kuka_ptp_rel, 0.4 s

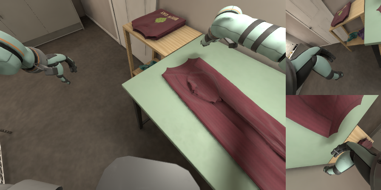R joints 92 45 -75 63 75 -67 -42, 760 -245 122, 66 -64 -40, 25 68 -69, 44, tips 13 11 104, 18 67 105, 3 68 105. L joints -21 106 39 135 93 -75 86, 422 333 161, 0 0 -100, -99 -11 0, 44, tips 13 -11 104, 18 -68 105, 3 -68 105. Torso joints 175. Base. Camera 181 13 475, 52 11 -85, 15 -99 -3

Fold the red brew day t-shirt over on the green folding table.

R: PTP_REL {A1 -2.33, A2 1.57, A3 7.19, A4 -7.72, A5 23.46, A6 0.47, A7 24.30}
R: GRIP(44.3)
L: PTP_REL {A1 -0.02, A2 0.02, A3 -0.04, A4 0.02, A5 -0.06, A6 0.04, A7 0.02}
L: GRIP(44.5)
